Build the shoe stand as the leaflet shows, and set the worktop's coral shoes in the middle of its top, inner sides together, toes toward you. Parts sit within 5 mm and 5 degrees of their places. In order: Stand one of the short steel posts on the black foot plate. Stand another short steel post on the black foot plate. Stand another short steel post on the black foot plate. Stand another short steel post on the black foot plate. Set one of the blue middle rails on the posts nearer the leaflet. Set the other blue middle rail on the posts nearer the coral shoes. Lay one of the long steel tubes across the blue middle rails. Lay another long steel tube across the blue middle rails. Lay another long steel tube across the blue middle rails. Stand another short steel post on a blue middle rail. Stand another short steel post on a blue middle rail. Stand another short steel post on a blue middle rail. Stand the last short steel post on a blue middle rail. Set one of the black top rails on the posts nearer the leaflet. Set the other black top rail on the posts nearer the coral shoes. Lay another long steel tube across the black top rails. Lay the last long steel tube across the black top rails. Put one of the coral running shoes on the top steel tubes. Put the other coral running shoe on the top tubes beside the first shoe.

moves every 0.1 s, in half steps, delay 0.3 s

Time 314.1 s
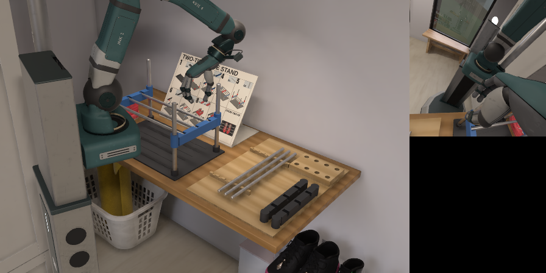C528 R499648591500599485402497479032t515524624i524570625m506570625e454553579

R576558468489534485500
R578558466489532485500
R578558466489532487500
R578558466489532487500
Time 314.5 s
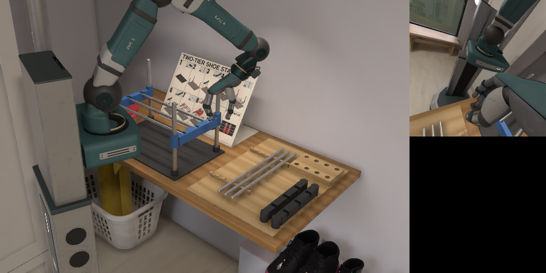C528 R516659583503597477400505507032t515523624i524570625m506570625e470560578

R578558468489530487500
R578560466489530487500
R580560466489530487500
R580558466491528488500
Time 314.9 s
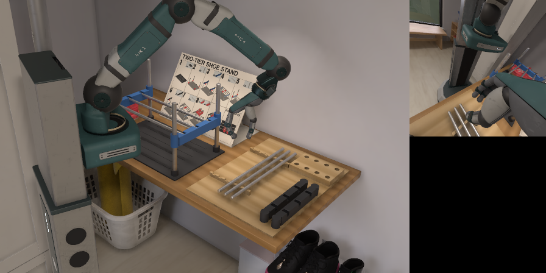C528 R533671574504595468406514530032t515523624i524570625m506570625e485571575

R580560466491528488500
R576562468491528489500
R568566471491524489500
R551568481494518492500
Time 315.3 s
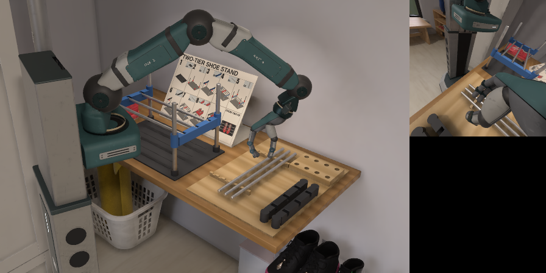C528 R551683566504592460416525549032t515523624i524570625m506570625e497586571

R531568488496510494500
R516562495498506496500
R506550500
R502530502
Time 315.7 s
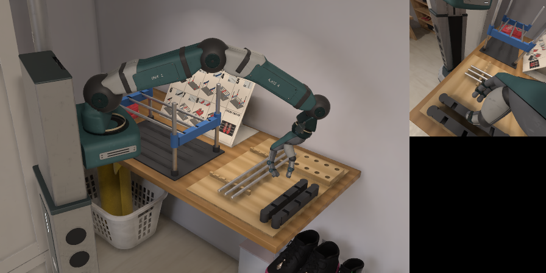C528 R565697559501589454428532561032t515523624i524570625m506570625e507605568

R500514502
hold
hold
hold
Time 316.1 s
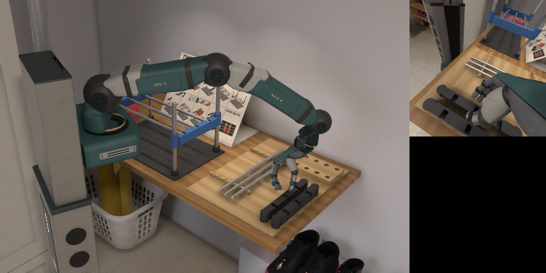C528 R567707558501588453430534562032t515523624i524570625m506570625e509613567

hold
R500514500
R498530500
R498538500
R500536500
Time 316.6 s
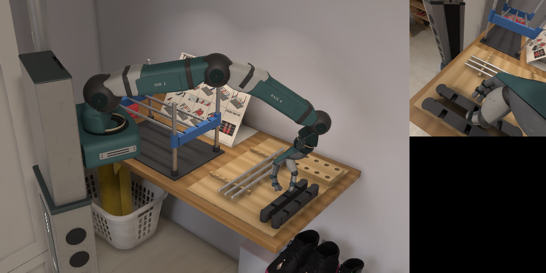C528 R567708558501588453430534562032t515523624i524570625m506570625e509613567

R500532500
R500528500
R500518500
hold
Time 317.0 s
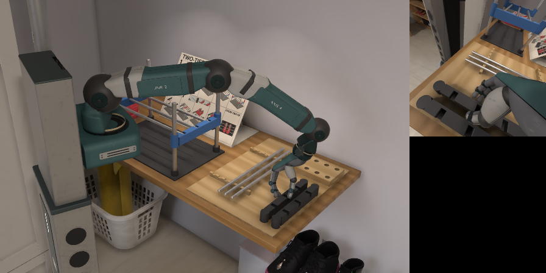C528 R567715558501588453430534562032t515523624i524570625m506570625e510618567

hold
hold
Rt500505500i500495500m500495500
hold
Ri500495500m500495500
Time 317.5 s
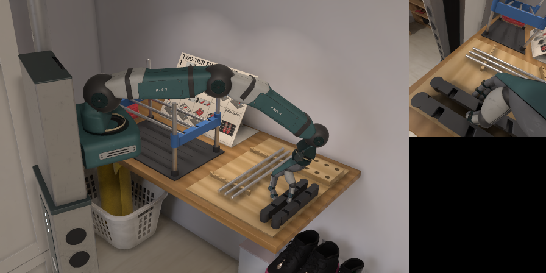C528 R567719558501588453430534562032t515524624i524570625m506570625e511621567

Rt500499500i500495500m500501500
Ri500495500
Rt501504499i499499500m500497499
Rt501514497i499497499m500493498
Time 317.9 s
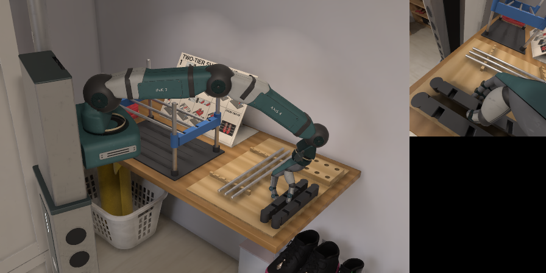C528 R567719558501588453430534562025t515526624i524565625m506567626e511621567

Rt502521494i498493497m500489496
Rt502521494i499491497
Ri499490497m500489496
R500494500
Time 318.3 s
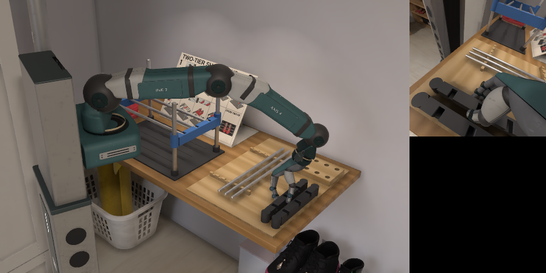C528 R567719558501588453430534562022t515528624i524564626m506566625e511621567

R500480500
R500466500
R500456500
R500440500
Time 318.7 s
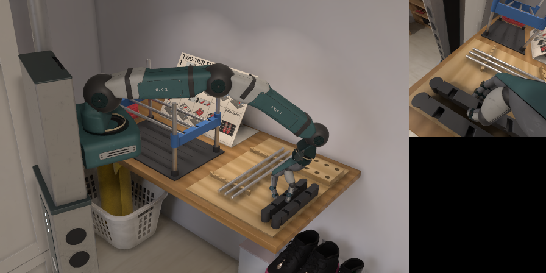C528 R567718558501588453430534562020t515529624i524563625m507565625e511621567

R500420500
R498406500
R500400500
R500400500
